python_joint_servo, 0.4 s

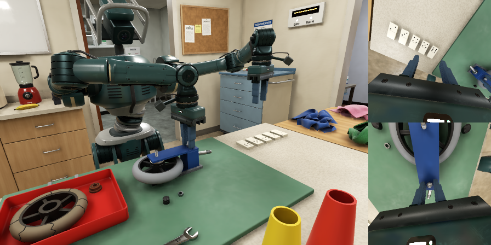R joints 102 -1 -100 73 -76 84 -26, 461 75 99, -1 0 -100, -99 -15 1, 20. L joints 106 65 -88 92 -83 106 -137, 458 386 194, 1 0 -100, 27 -96 0, 53. Torso joints 379. Base. Camera 970 -215 360, -83 46 -31, 49 87 -5
right.servo_j([1.776, -0.016, -1.744, 1.281, -1.318, 1.467, -0.454])
right.gripper.move(0.020)
left.servo_j([1.851, 1.135, -1.536, 1.598, -1.448, 1.848, -2.385])
left.gripper.move(0.053)
torso.move(0.379)
base.move(0.000, 0.000, 0.000)

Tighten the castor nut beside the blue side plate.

right.servo_j([1.732, -0.009, -1.683, 1.284, -1.382, 1.512, -1.398])
